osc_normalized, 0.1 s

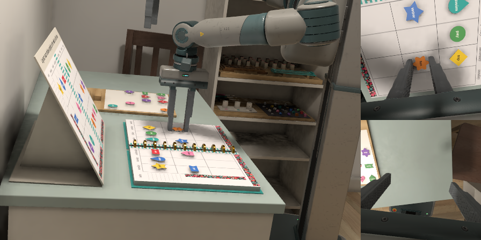R 625 -17 231, 0 0 -100, 0 -100 0, 128. L 427 572 27, 0 0 -100, 97 25 0, 34. Base. Camera 300 2033 478, 8 -96 -28, -99 -12 11

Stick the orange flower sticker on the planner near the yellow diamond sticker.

[0.000, 0.000, 0.000, 0.000, 0.000, 0.000, -1.00, 0.000, 0.000, 0.000, 0.000, 0.000, 0.000, 0.23, 0.000, 0.000, 0.000]
